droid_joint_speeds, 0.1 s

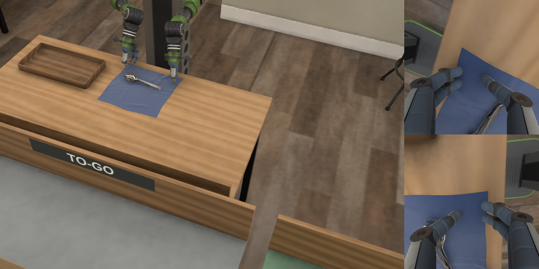R joints -48 -5 107 -30 -75 -131, 379 35 35, -1 -1 -100, -100 0 1, 30, tips 0 -24 145, 12 24 146, -12 24 146. L joints 6 -23 120 -11 -60 -163, 377 272 24, -2 -1 -100, 93 36 -2, 29, tips 0 22 145, 12 -23 146, -12 -23 146. Torso joints 661. Base. Camera 1842 950 1347, -64 -23 -73, -37 93 4

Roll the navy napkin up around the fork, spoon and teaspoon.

[0.00, 0.00, -0.13, -0.02, 0.10, 0.06, 0.78, 0.000, 0.000, 0.000, 0.000, 0.000, 0.000, 0.000, -0.012, 0.005, 0.00, 0.01, -0.07, -0.01, 0.06, 0.02, 0.76, 0.000, 0.000, 0.000, 0.000, 0.000, 0.000, 0.000, 0.000, 0.000, 0.000, 0.000, 0.000, 0.00]
